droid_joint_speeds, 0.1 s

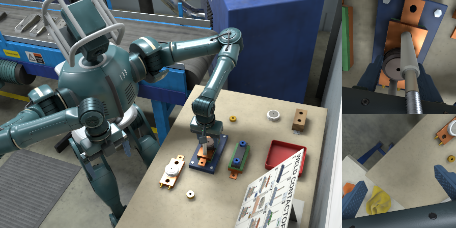R joints 127 42 -99 107 -59 97 -114, 385 -158 276, 0 0 -100, 0 100 0, 110. L joints 107 52 -114 120 -86 82 6, 376 226 64, -5 10 -99, -86 -51 0, 50. Torso joints 367. Base. Camera 1063 -327 1076, -62 37 -69, 59 80 -11

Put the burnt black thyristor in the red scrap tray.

[0.00, 0.00, 0.00, 0.00, 0.00, 0.00, 0.00, 0.00, 0.00, 0.00, 0.00, 0.00, 0.00, 0.00, 0.00, 0.93, 0.000, 0.000, 0.000, 0.00]
